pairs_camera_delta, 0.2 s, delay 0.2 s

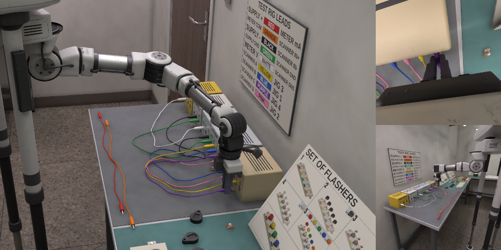R 121 198 1544, -4 88 47, 26 46 -85, 10. Base. Camera 946, 5 -88 -47

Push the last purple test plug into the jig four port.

position x=+7 y=+0 z=+2 rotation rx=+0.0 ry=+0.1 rz=+0.0 grip=-10
